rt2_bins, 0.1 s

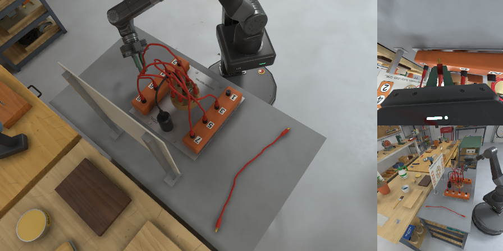R 237 -537 97, 75 15 -64, -42 86 -29, 13. Base. Camera 970 -370 981, -43 -2 -90, 17 98 -10

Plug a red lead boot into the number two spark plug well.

0 124 148 136 139 126 126 255 128 128 128
